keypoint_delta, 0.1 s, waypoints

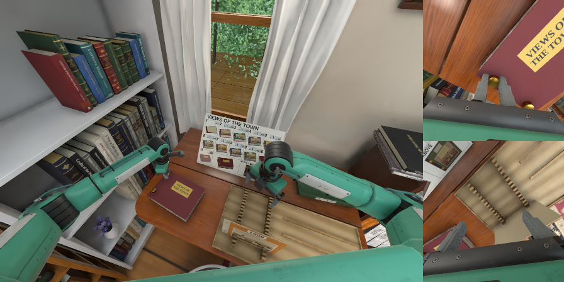R 192 554 285, 0 100 1, 62 1 -78, 110. L -219 714 460, 0 100 -1, 2 -1 -100, 21. Base. Head -6 45. Camera 777, 1 71 70, 100 -2 0

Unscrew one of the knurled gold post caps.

R501500501497500498499501499 L500500500509500523491500477 B501500500 E500501
